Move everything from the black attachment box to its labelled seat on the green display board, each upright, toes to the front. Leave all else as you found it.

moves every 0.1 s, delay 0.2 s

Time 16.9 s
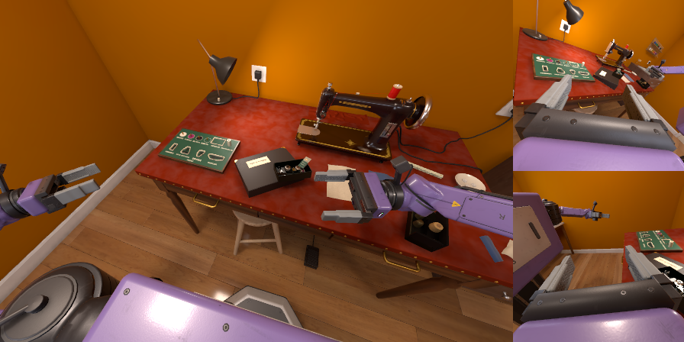C551 R534590311400507504504499600094e622544244 L392595329580507559559471425094e376568221

hold
R500498500 L500498500
R500492500e500493500 L500492500e500493500
R500484500e500484500 L500484500e500484500
R500475500e500476500 L500475500e500476500
R500468499e500470498 L500468500e501471499
R500466500e500469498 L500466500e501469499
R500467500e500469498 L500467500e501469499
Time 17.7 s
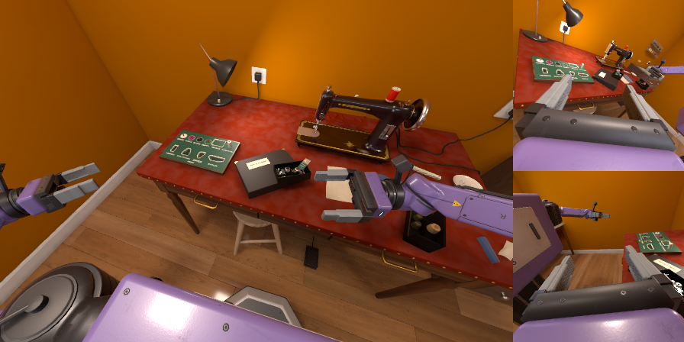C551 R534589311400507504504499600094e622542244 L392595329580507559559471425094e376566221

R500470500e500471499 L500469500e500470500
R500471500e500472500 L500471500e500472500
R500472500e500472500 L500472500e500472500
R500472500e500472500 L500472500e500472500
R500473500e500472500 L500473499e500473500
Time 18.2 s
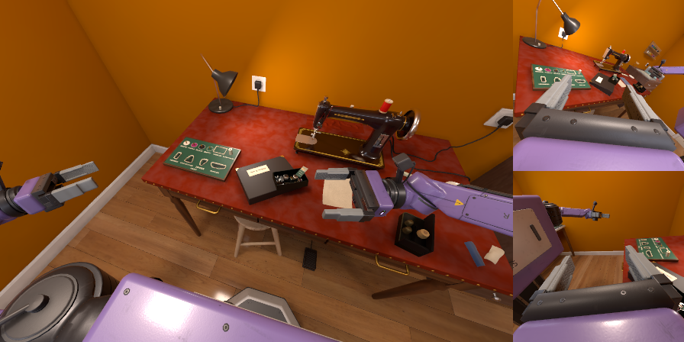C551 R533588311400507504504499600094e622543243 L392593329580507559559471425094e376567221

R500473500e500473500 L500473500e500473500
R500473500e500473500 L500473500e500473500
R500476500e500474501 L500476500e500474500
R500482500e500478503 L500482500e499478501
hold
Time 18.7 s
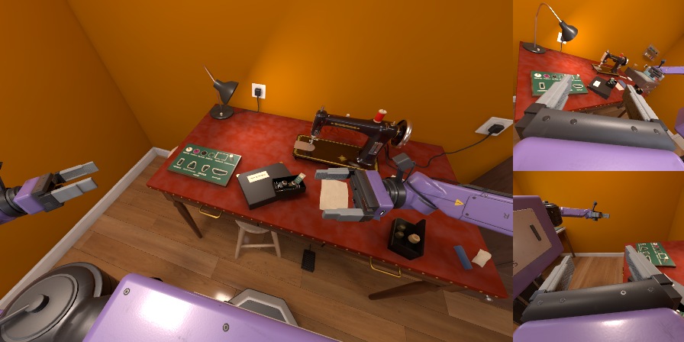C551 R533588311400507504504499600094e622542243 L392593329580507559559471425094e376566221

hold
R500499500
hold
hold
B503500497
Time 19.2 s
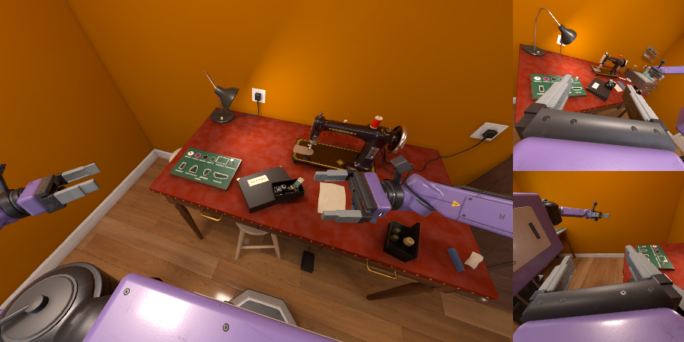C551 R533590311400507504504499600094e622543244 L392595329580507559559471425094e376568221

B515500489
B531499477
L503501505 B545499466
R504503507 B552498461
B550498463
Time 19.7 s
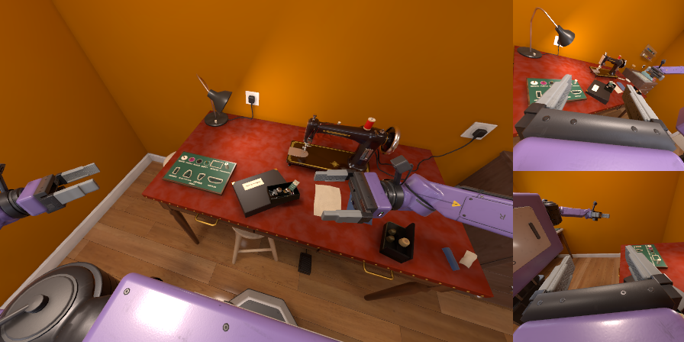C551 R534589311400507504504499600094e623544245 L392595330580507560559471424094e376568222

B540499470
B524500484
R497497494 L497498493
hold
hold
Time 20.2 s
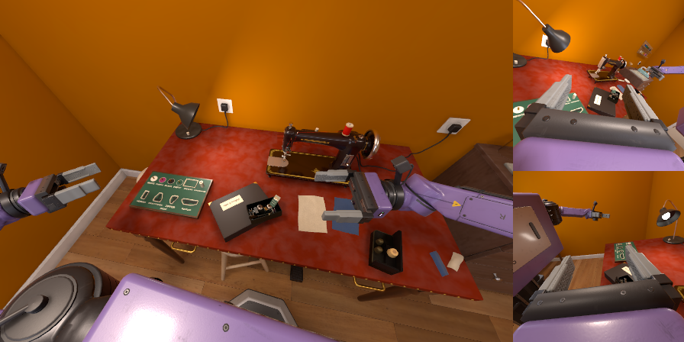C551 R534590310400507504504500600094e622543243 L392595329580507559559470425094e375567220

hold
hold
hold
L499499501501499500500
L498496504503497500500
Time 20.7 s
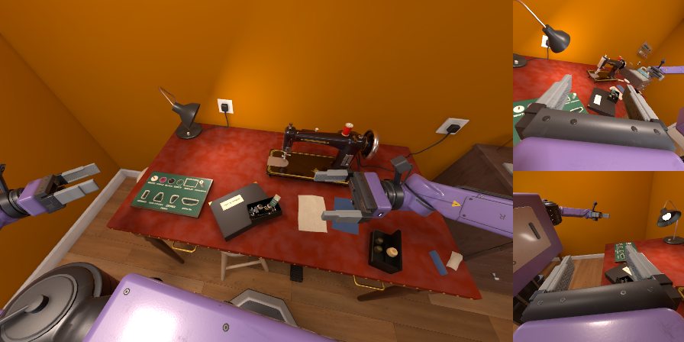C551 R533590310400507504504499600094e622543244 L392595329580507559559470425094e376567220

L497493511506495499500e499501502
L496489520509491499500e499503501
L492485527512487499500e498504503
L488482533514483499500e498505503
L483480537515478499500e498506503
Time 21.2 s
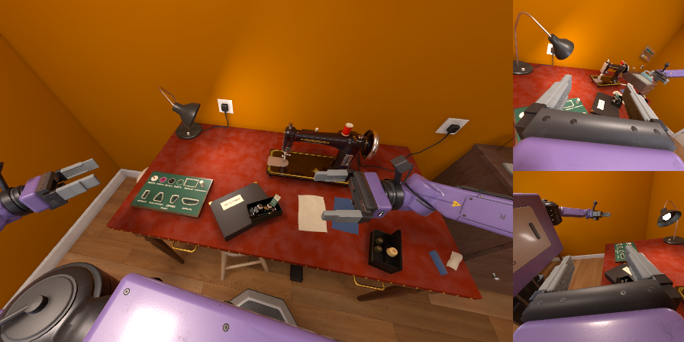C551 R533590311400507504504499600094e622544244 L390592335574500567566477428094e375569221

L478481542514474500500e497507506
L473484544513470502500e497508506
L470491544509468504500e497509505
L467499543505466507500e496510507
L466509540499466509500e496510508
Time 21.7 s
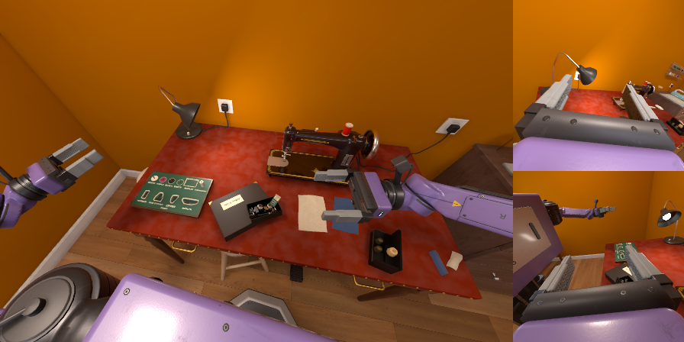C551 R533589311400507504504499600094e622543244 L381585351546488588587490452094e374571224

L468521536492468511500e496510508
L473533530484471512500e496511510
L481545524477476514500e496511510
Re499498501 L489556518470482515500e495509513
L496564512465489516500e494509517
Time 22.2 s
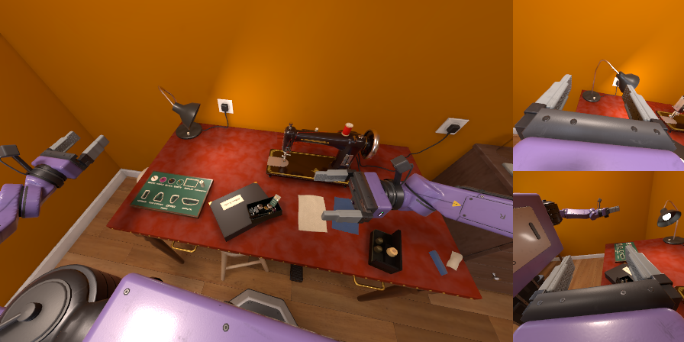C551 R533589311400507504504499600094e622543244 L371593364513501599599499487094e373575227

Re500501500 L504571506461496515500e492506523
L509573500458503515500e491502529
L512571495458508513500e491502531
L515565491458512511500e491500535
L517559488460515509500e492499539
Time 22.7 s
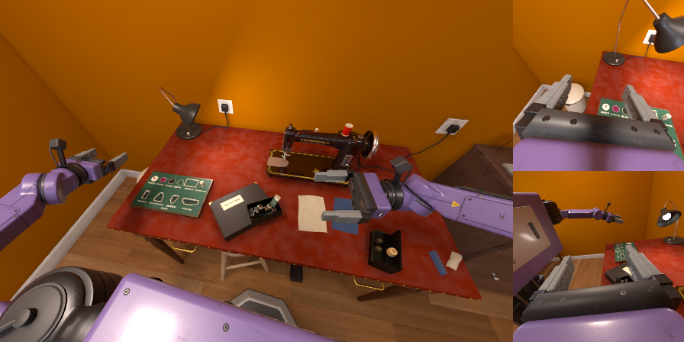C551 R533590311400507504504499600094e622543244 L371619366501549587598515490094e370577236

L518551486462517507500e493497541
L519542484466518504500e495497538
L520532484470518502500
L519524484474516500500
L518517486479514499500
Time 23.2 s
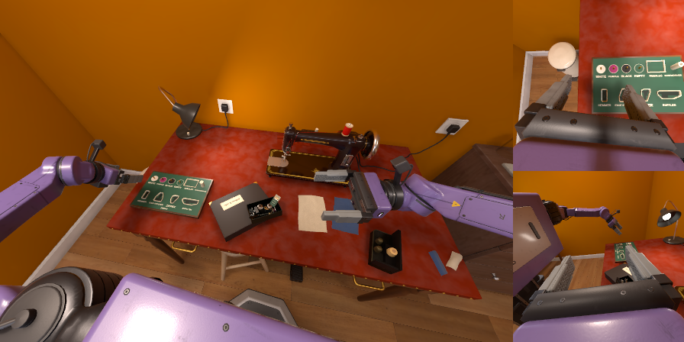C551 R533590311400507504504499600094e622544244 L378639361510584553592513462094e367577250

L515512489483512498500
L511508492488509498500
L507504495492506499500
hold
hold
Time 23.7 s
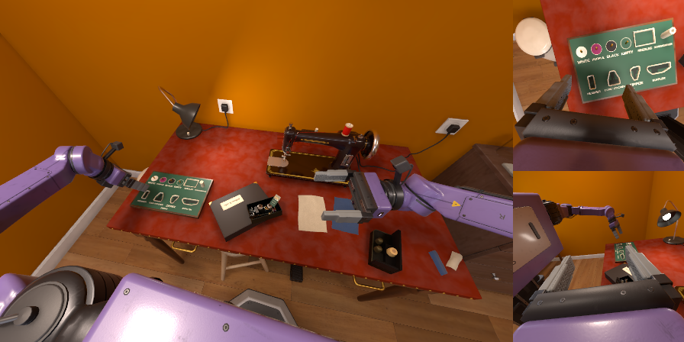C551 R533590311400507504504499600094e622543244 L383644357518594530584501447094e367575259

hold
hold
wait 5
L525499494500502500500
L549497489500503500500
L571496484500505500500
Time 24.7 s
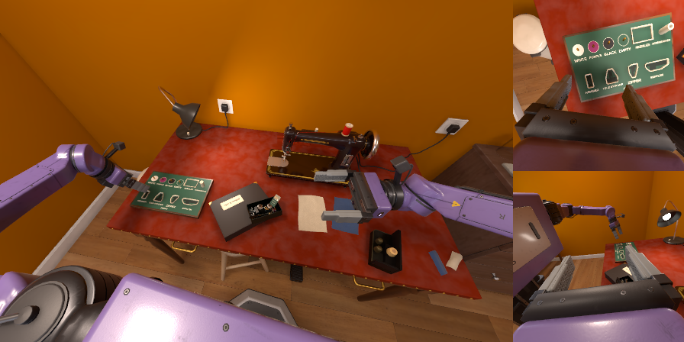C551 R533590311400507504504499600094e622544244 L387644356519594528584500445094e367575259

L579494482500506500500
L582495481500506500500
L582495481500506500500
L582495481500506500500
L582495481500506499500
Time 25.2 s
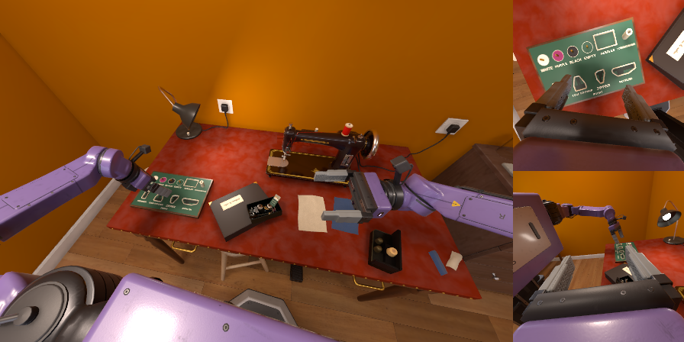C551 R533590311400507504504499600094e622544244 L413642350520594527580500440094e367575261

L582494481500506499500
L582495480500506499500
L582495480500506500500
L582495480500506500500
L582494481500506499500
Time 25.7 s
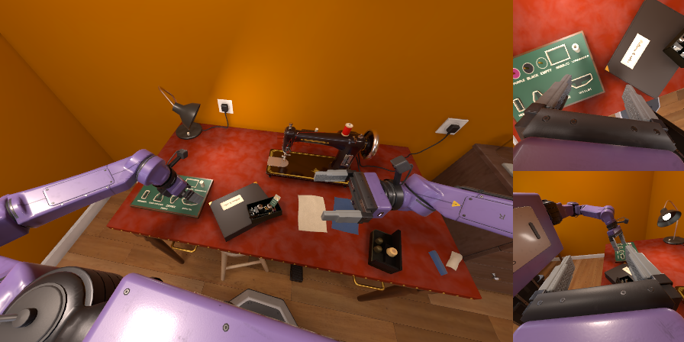C551 R533590311400507504504499600094e622544244 L445641343522594526575500434094e370575276

Re500501500 L582495481500506499500e535496567
L582495480500506499500e543496568
L581496480500506499500e551498567
L577497482500506500500e555499562
L570501484500506499500
